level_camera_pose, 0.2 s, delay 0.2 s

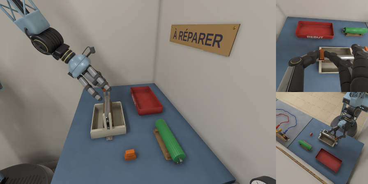R -160 256 564, 70 70 10, 18 -4 -98, 7, tips 0 -17 175, 30 101 174, 0 13 177, -30 97 176. Camera 405, 1 46 89, 100 -2 0
R460564391570570510518496402007t500500500i500500500m500500500r500500500

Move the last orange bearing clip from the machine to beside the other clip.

R460563391570570510518496402000t500529485i500496501m500456471r500497501
